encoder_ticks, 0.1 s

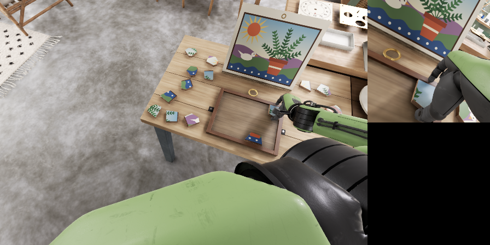R joints -44 71 107 -40 105, 348 -495 32, 16 2 -99, 74 -66 10, 39, tips 15 10 125, 15 84 126, 7 44 74, -10 40 66. Torso joints 750. Base. Head -17 64. Camera 109 -19 683, 42 -13 -90, -30 -95 0
1552,2857,3260,1590,3246,39,15,10,125,15,84,126,7,44,74,-10,40,66,750,0,0,2048,1851,2779

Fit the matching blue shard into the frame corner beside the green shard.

1536,2883,3268,1587,3276,39,15,9,125,15,84,126,7,43,73,-10,40,66,750,0,0,2048,1851,2779
